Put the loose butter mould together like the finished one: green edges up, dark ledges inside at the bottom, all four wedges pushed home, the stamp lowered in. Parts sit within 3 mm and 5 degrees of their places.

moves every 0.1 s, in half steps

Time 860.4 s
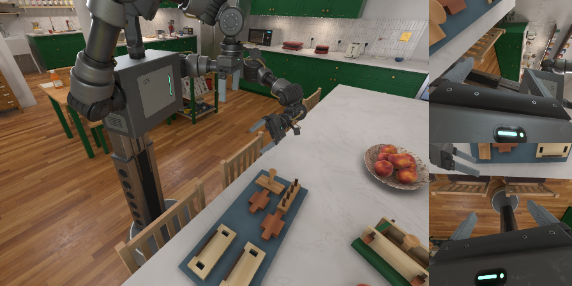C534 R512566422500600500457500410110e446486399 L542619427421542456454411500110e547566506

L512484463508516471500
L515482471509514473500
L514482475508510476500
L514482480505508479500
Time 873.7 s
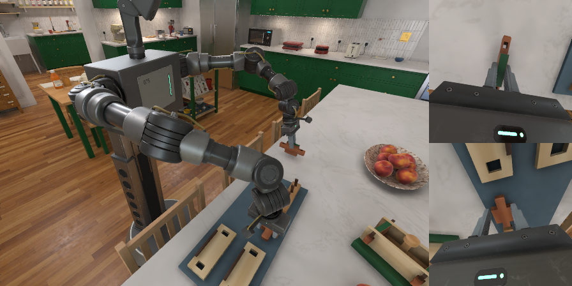C534 R543653349516597521421500561043e472563349 L601653466524595480435500424015e549560524

hold
hold
R501514502
R502528506 L498500501
R504538509 L500510500
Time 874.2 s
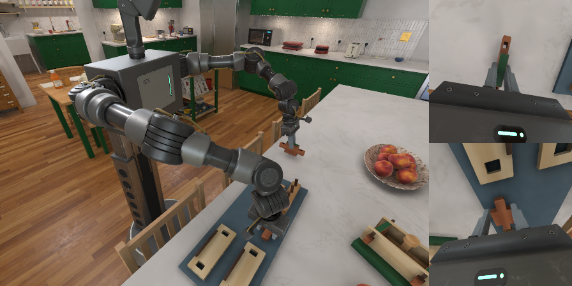C534 R543656350516597521421500561043e473565350 L601653466524595480435500424015e549560525

R507538508 L503522501e500508496
R507536508 L501522502
R505530507 L500514500499498498500
R501518504 L499506498
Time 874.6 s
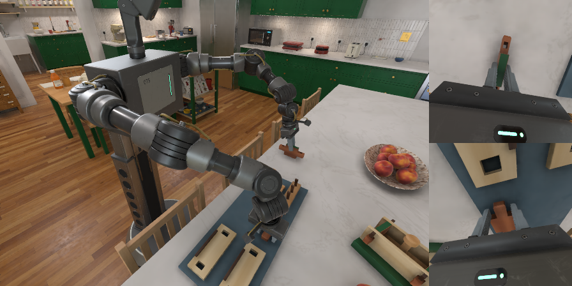C534 R544663352516597521421500561043e475570352 L601657467525595480435500424015e549561524

hold
R500500500
R500500500498500501460 L500500500500500500517
R500500500500500500460
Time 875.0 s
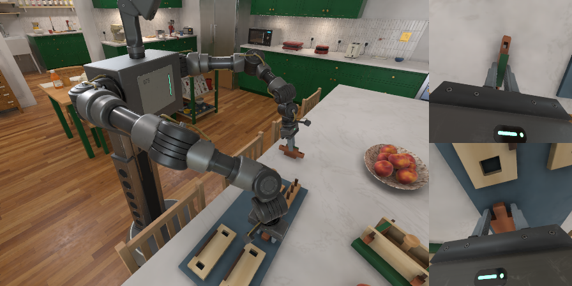C534 R544663352516597520421500561039e475571353 L601657466525595480436500424021e549562524

R500500500500500500460
R500500500500500500468
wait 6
L500498500
hold
hold
hold
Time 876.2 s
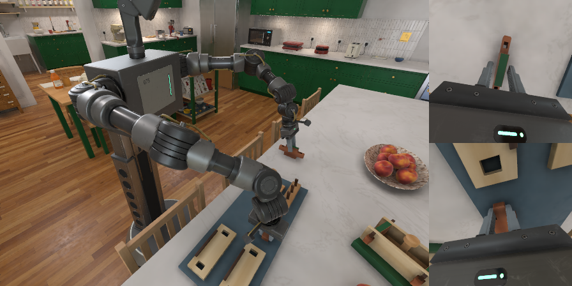C534 R544663352516597520421500561023e475571353 L601657466525595480436500424032e549562524

R498482501 L497482503
R498462505499496496500 L490464508501502502510
R499438524498486484500 L481442507498508507500
R493426550497474469500 L468432500499516515500
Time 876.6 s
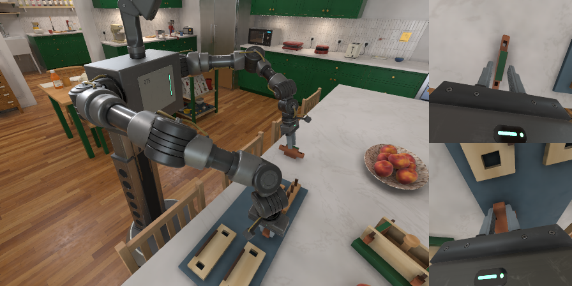C534 R544657353519596520419504558023e472565349 L600651467523595479434499425038e549558526

R491422576496466461500 L451422472497528527500
R487426595495466459500 L436420445496536534500e491450454
R486434604493468460500 L428424425493538537500
R486438608491470461500 L426430419492538535500
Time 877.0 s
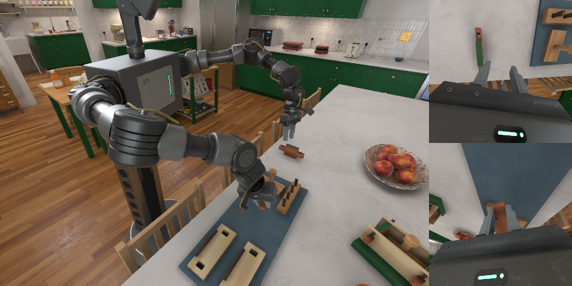C534 R542642371540589522413530538023e460555338 L588635459498597474421483441042e548548521

R483442612489470461500 L425432415489536534500
R483446612488470462500 L423434416488536535500
R483450607483472462500 L422440414487534533500
R486454597483474462500e511484513 L421444410485534534500
